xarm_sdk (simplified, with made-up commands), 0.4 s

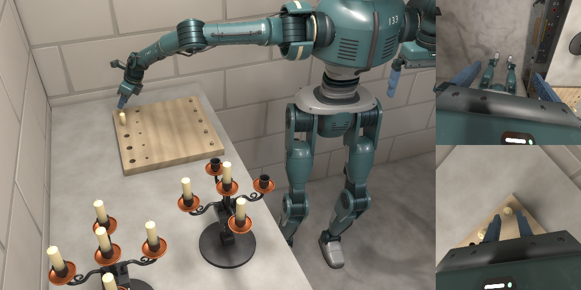R -112 -813 946, -15 -43 -89, -95 32 0, 33. L 417 -4 1257, 0 0 -100, 0 -100 0, 110. Base. Camera 1214 -563 1780, -77 7 -63, 10 99 -2
right.set_servo_cartesian([-112.0, -812.8, 946.0, 179.8, -27.3, -108.3])
right.set_gripper_position(255)
left.set_servo_cartesian([416.6, -4.0, 1257.3, 179.9, 0.0, 0.1])
left.set_gripper_position(850)
base.move(0.0, 0.0, 0.0)

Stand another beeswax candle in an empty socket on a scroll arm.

right.set_servo_cartesian([-116.3, -826.6, 919.5, 179.9, -27.4, -108.4])
left.set_servo_cartesian([416.7, -3.7, 1257.3, 180.0, 0.0, 0.1])
